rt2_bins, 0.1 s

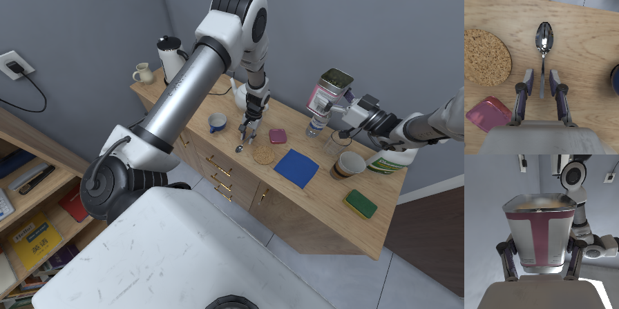R 628 86 308, 19 98 0, -98 19 0, 73. L 512 280 18, -25 -2 -97, -9 100 0, 30. Camera 109 43 673, 39 31 -87, 63 -78 0

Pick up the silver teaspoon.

0 128 128 128 128 128 128 96 128 128 128 128 128 128 253
